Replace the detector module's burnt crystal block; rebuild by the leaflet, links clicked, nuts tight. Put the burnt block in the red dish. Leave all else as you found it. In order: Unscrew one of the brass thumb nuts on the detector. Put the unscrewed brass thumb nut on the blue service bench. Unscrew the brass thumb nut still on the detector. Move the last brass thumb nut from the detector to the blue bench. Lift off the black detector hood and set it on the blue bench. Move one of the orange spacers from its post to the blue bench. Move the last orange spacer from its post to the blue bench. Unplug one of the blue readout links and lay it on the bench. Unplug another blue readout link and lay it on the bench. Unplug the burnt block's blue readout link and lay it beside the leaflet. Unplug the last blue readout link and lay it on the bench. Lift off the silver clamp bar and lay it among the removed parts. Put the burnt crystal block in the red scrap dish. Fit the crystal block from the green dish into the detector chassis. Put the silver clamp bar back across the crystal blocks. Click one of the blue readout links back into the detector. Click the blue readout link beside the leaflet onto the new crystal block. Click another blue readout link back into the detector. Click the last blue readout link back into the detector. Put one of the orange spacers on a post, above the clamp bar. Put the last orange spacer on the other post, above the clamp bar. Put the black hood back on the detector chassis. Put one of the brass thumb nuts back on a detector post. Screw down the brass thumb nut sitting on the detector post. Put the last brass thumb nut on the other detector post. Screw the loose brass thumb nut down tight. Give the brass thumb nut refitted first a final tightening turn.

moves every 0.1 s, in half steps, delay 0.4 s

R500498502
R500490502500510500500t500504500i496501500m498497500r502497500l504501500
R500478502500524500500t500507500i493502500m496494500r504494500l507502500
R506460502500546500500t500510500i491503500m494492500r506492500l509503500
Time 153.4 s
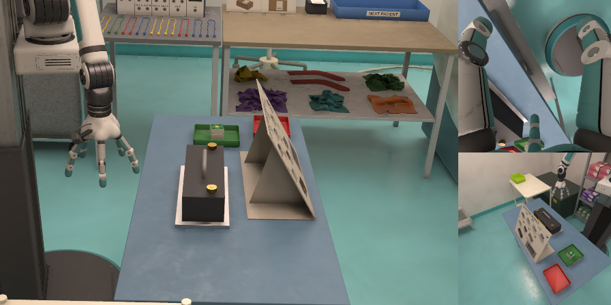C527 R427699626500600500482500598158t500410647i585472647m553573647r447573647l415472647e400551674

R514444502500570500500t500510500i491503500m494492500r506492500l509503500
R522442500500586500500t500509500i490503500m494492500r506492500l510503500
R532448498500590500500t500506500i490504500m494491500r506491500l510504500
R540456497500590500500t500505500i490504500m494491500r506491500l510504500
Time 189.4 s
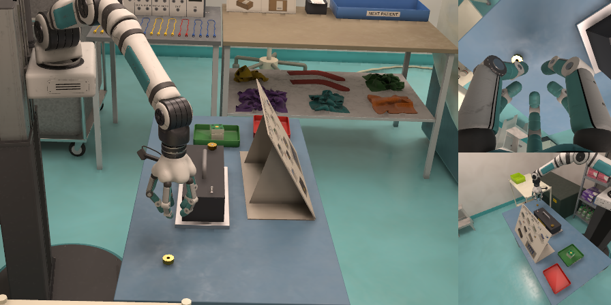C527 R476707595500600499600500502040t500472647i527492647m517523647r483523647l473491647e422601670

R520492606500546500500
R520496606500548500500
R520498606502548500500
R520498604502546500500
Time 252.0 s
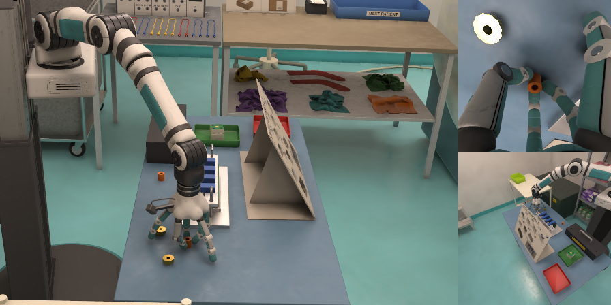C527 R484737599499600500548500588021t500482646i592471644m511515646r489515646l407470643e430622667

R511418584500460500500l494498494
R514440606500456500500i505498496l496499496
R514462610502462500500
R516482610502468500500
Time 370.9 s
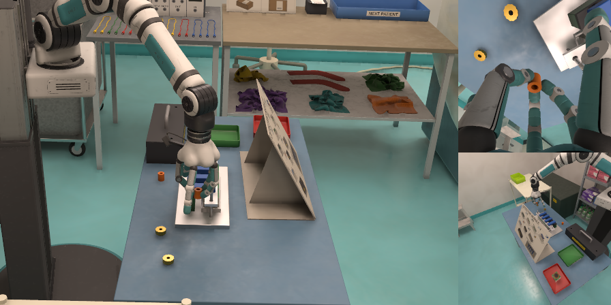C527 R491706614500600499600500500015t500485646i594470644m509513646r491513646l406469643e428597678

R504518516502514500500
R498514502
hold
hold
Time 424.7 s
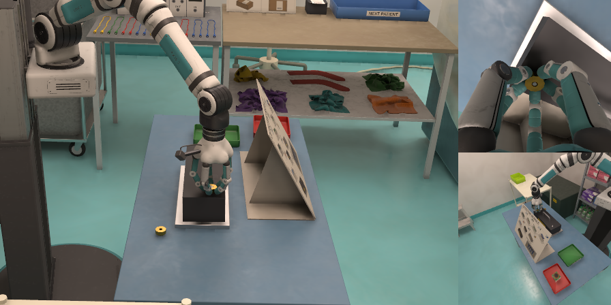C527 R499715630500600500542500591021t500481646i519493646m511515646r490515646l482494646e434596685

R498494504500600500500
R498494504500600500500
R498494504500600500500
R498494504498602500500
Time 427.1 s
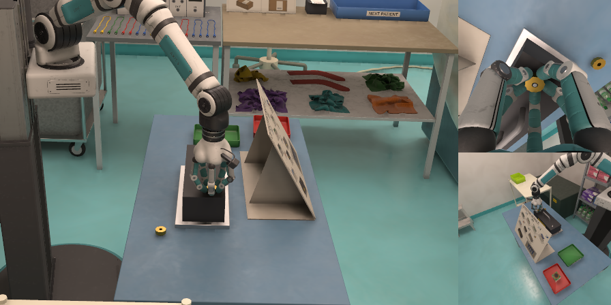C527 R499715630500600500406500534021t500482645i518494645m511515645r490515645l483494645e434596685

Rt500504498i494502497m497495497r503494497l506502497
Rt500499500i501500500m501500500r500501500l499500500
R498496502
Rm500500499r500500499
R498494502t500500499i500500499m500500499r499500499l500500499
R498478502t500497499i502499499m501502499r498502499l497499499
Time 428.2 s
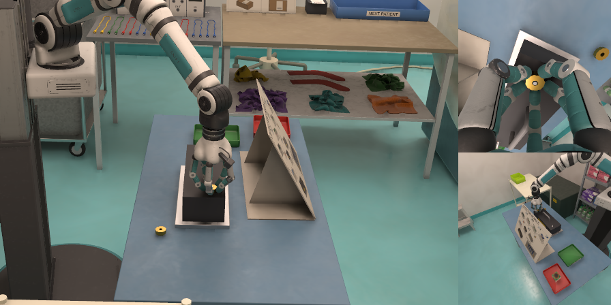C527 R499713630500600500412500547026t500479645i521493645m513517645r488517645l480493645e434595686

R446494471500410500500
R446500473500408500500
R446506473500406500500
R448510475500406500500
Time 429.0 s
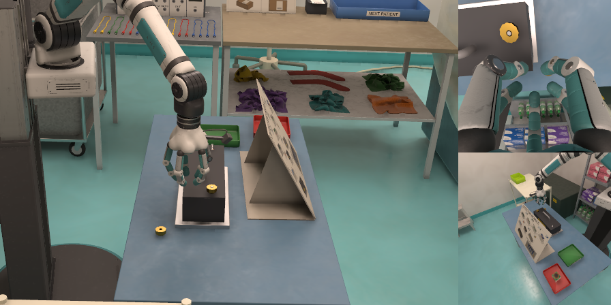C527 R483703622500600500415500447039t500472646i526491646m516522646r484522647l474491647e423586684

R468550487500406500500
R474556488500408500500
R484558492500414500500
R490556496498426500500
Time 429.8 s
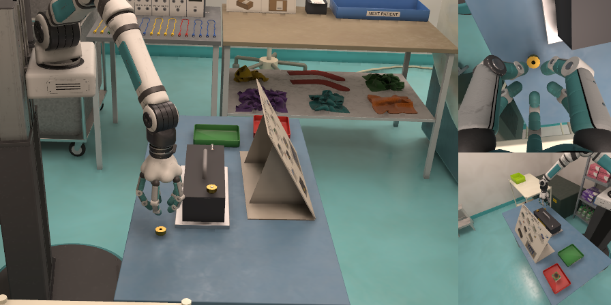C527 R466719612500600501541500409039t500472646i526491646m516522646r484522647l474491647e420593675

hold
hold
R500512502
R500524502
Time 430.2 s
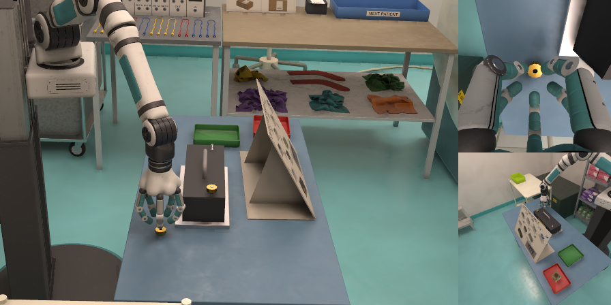C527 R465729612500600501565501424039t500472646i526491646m516522646r484522647l474491647e421597672

R498534504
R498536504
R498528502
R498518500
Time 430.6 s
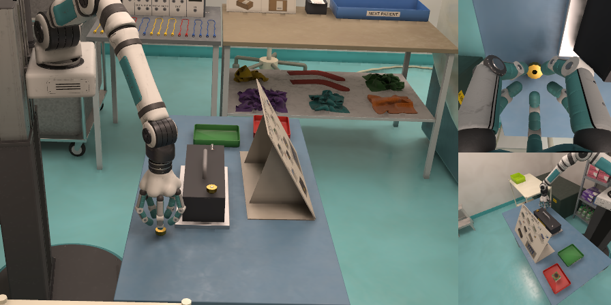C527 R466731612500600500565500424039t500472646i526491646m516522646r484522647l474491647e422598672

R498508500
hold
hold
Rt500501500i499500500r501499500l502501500
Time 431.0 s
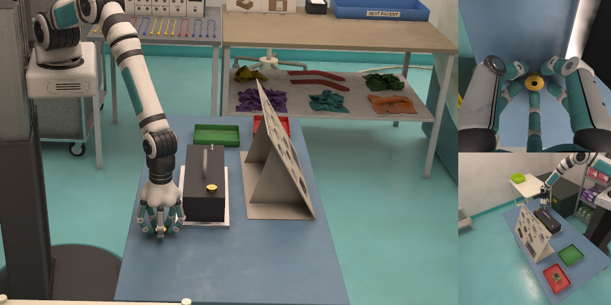C527 R466738612500600500565501424039t500472646i526491646m516522646r484522647l474491647e423603670

Rt500505500i496502500m498497501r503496500l505502500
Rt500508500i492503500m496494501r505493500l508503500
R498498502498502500500t500510500i490503500m494492500r507491500l510503500
Rt500511500i489503500m493490500r507491500
R498498502500498500500t500501500i499500500m496495500r501499500l503501500
Rt500502498i496501497m498497498r503496497l505502497
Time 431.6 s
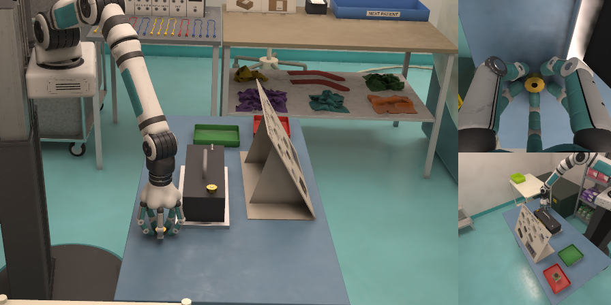C527 R466739612500600500565500424035t500475646i525492646m516521647r485520647l476492647e424604670

R498500502t500506495i491503494m495493494r506491493l510503494
R498482502t500507496
R500456502500496500500r505492495
R502426510500470500500r505493496l508503496
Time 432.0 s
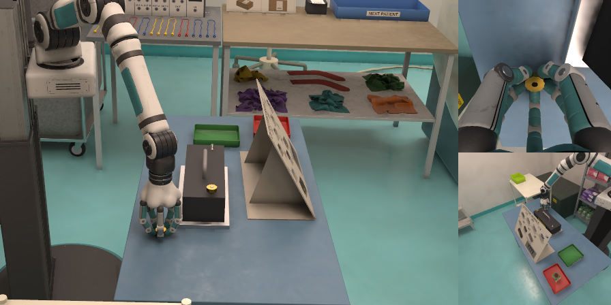C527 R466738612500600500565500424024t500480648i520494648m512516649r488516649l481494648e423603670

R506404522500442500500
R513398538500428500500i491502496
R519406554500424500500
R525420572502420500500
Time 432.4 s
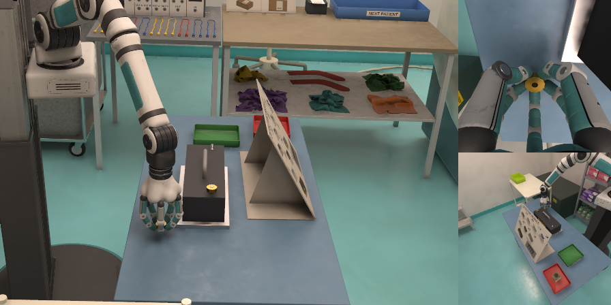C527 R466734612500600500566500425023t500481646i519494647m512516647r489515647l482494647e423600671

R529436584502418500500
R534452591500414500500
R536464597500412500500
R536474601502410500500
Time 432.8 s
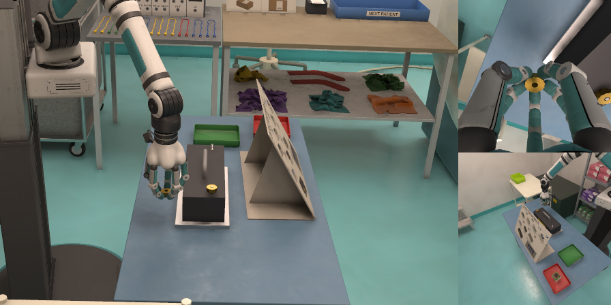C527 R470711622500600499597500474023t500481646i519494647m512516647r489516647l482494647e419585681

R536482603502410500500
R538490603500412500500
R538496603500412500500m496494496r504492496
R538498603502414500500
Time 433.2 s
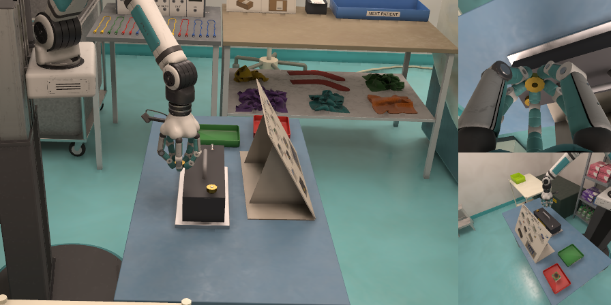C527 R477702643500600499592500540023t500481646i519494647m512516647r489516647l482494647e419575694

R536498603502418500500
R536498603500422500500
R536502601500426500500
R531520587502434500500
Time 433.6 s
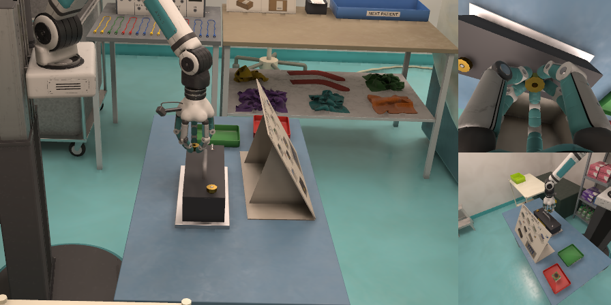C527 R486700666500600500545500589023t500481646i519494647m512516647r489516647l482494647e421570705

R523536568502444500500
R511536538502468498500
R502528510502490498500
R498514498
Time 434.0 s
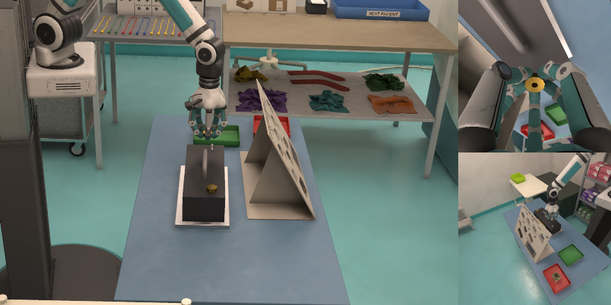C527 R495701689500600499488501599023t500481646i519494647m512516646r489516647l482494647e424569715

hold
hold
R498498500
hold
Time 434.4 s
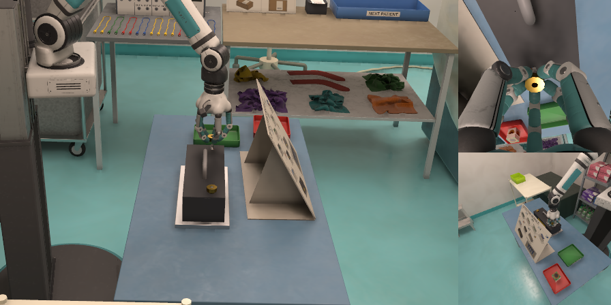C527 R497709695500600500468500595023t500481646i519494647m512516646r489516647l482494647e430573717

hold
R498498498
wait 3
R498506500t500511495i484505492m492488493r508486492l515505492
R498514500t500518490i475508484m486480486r513478485l524508484
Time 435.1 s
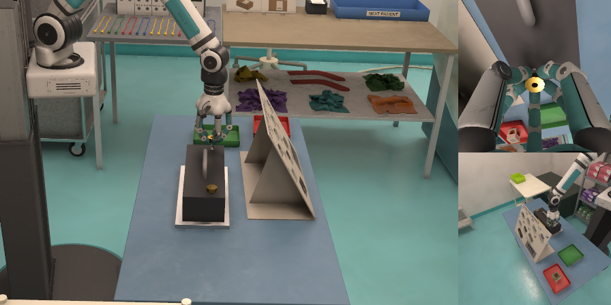C527 R497709695500600500468500595023t500481646i519494647m512516646r489516647l482494647e430573717

R498518500t500521487i471509479m484477481r516475480l529510479
R498516500m484477482
R498512500i472509480
R498510500i473509481m485477482r517475480
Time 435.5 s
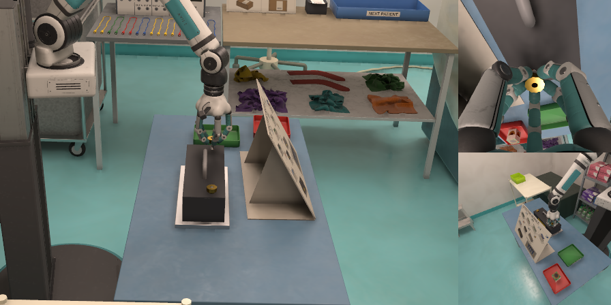C527 R497710695500600500468500595022t500481646i519494647m512516646r489515647l482494647e430573717

R498506500l528511480
hold
hold
hold
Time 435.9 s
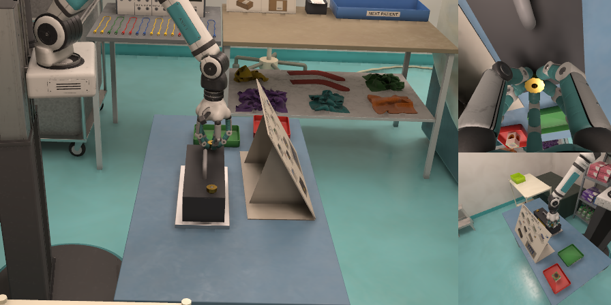C527 R497714695500600501468500595021t500482646i517494646m510515646r489515647l483494646e433575716

R496500500
hold
Rm486476482l528512480
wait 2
R496500500500544500500
R496502500500588500500
R496502500500602502500
R496500500500602502500
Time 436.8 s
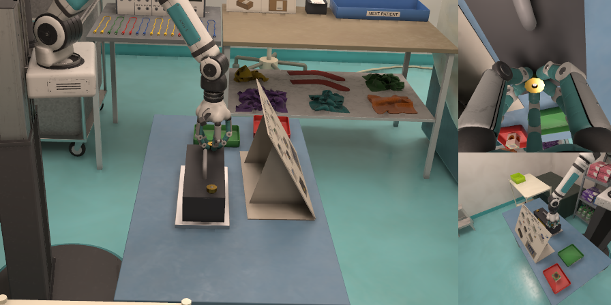C527 R497715695500600500468500595021t500482646i517494646m511515646r489515647l483494646e433576716

R496500502500604502500
R496502502500604500500i473511481r516474480l528510480
R496502500500604500500
R498500500500604500500
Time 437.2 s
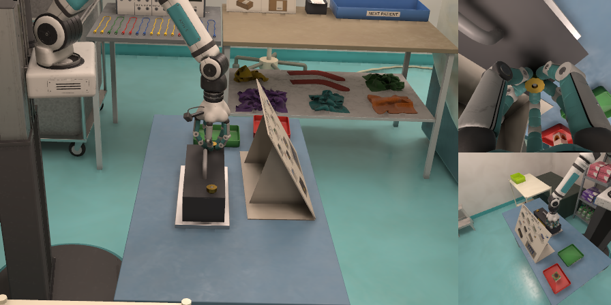C527 R497715695500600500529500596021t500482646i517493646m511515646r489515647l482495646e433576716

R498502500500604500500
R498502500500604500500
R498500500502604500500
R498502500502604500500
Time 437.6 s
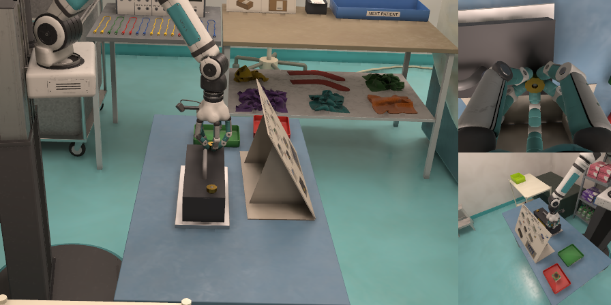C527 R497715695501600500588500547021t500482646i518494646m511515646r489515647l483495646e433576716

R498502500500604500500
R498500500500604500500
R498502500500604500500i472508481r515473479
R498502500500604500500
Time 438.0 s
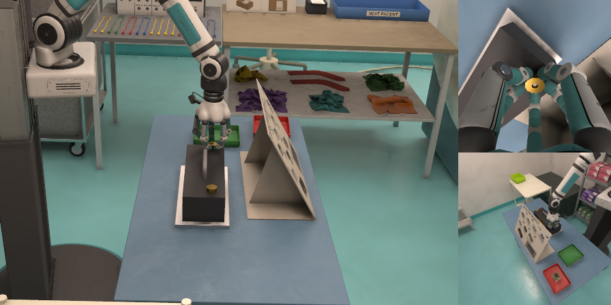C527 R497715695500600500595500470021t500482646i518495646m511515646r489515647l483495646e433576716

R498500500500604500500
R498502500500602500500
R498502500500602498500
R496500500500604498500
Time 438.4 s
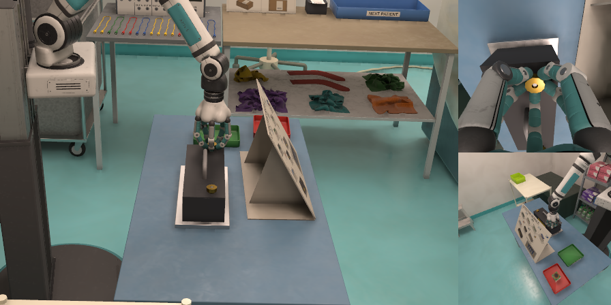C527 R497715695500600499554500416021t500482646i518495646m511515646r489515646l483494646e433576716

R498502500500604500500
R498502500500602500500t500520488i472507481m484478483l528511480
R498500500500602500500
R496502500500604500500
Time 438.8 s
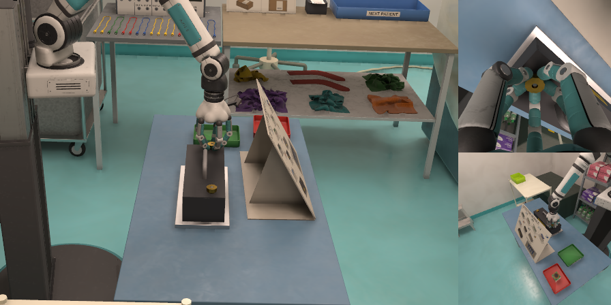C527 R497715695500600500469500405021t500482646i518495646m511515646r489515646l483494646e433576716

R496502500500604498500
R496502500500594500500
R496502500500558500500i473510481
R496502500500520500500
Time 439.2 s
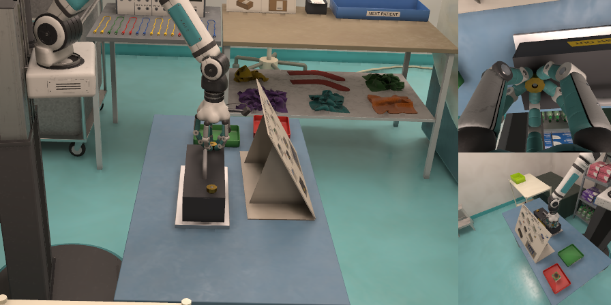C527 R497715695499600500410500456021t500482646i518493646m511515646r489515646l483494646e433576716

hold
hold
Rt500510494i485506492m492488492r508486491l515506491
Rt500499500i499500500m500499500r501500500l501500500
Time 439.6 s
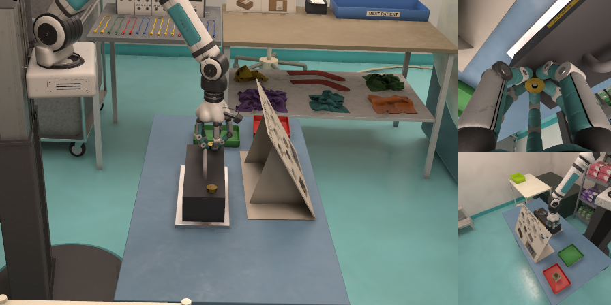C527 R497715695500600500400500510021t500482646i518493646m511515646r489515646l483494646e433576716

Ri500499500m500501500r500501500l499500500
R498502500500492500500i500499500m500501500
R498502500500456500500t500500499i500500499m500501499r500500499
R498500500500416500500i500500499r499501499l500500499
R498498500500398500500t500496499i504499499m503503499r497504499l496499499
R498498500500396500500t500495500i505499499m504504500r496506500l493499499
R498498500500398500500t500495501i506499500r497504501l494499500
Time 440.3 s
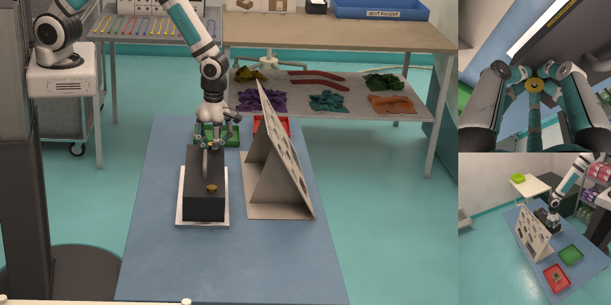C527 R497715695500600500400500510024t500479646i520493647m512516646r488516647l481493647e433576716

R498496498500398500500t500498501i503500501m502502501l497499501
R498496498500398500500i501500501
R498498500500398498500
R500498500500398500500
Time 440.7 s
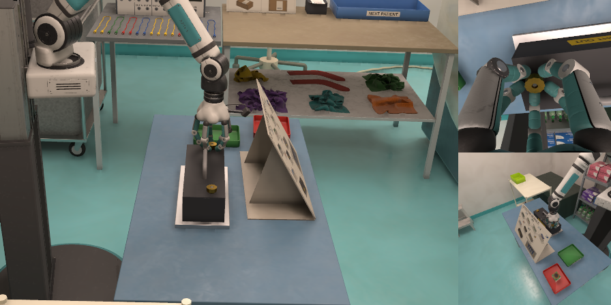C527 R497715695500600500419500441031t500476646i522492646m514519645r486519646l478493646e433576716

R498496500500398500500
R498498500502398500500
R498498498500398500500
R498498498500396500500
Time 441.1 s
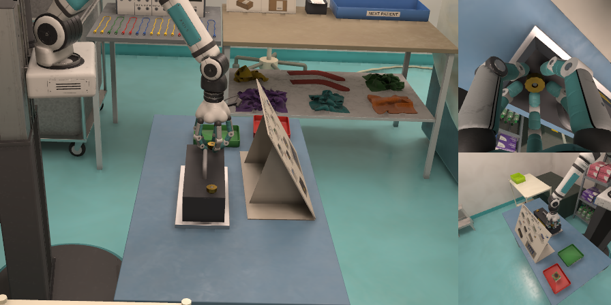C527 R497715695500600500475500403037t500474647i526492647m516521646r484522647l475492647e433576716

R498496500500396500500
R498496500500398500500
R498498500500398500500
R498498500500398500500
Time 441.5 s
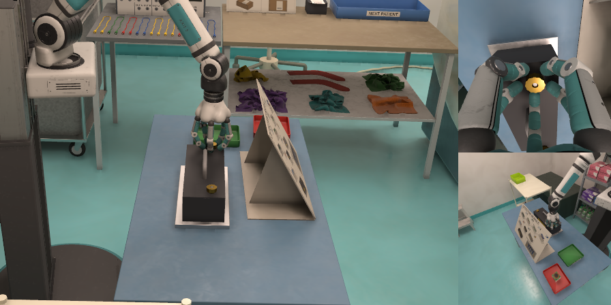C527 R497715695500600500559500419037t500474647i525492647m516521646r484522647l475492647e433576716

R498498500500398500500
R498498500500398500500
R498498500500398500500
R498496500500398500500
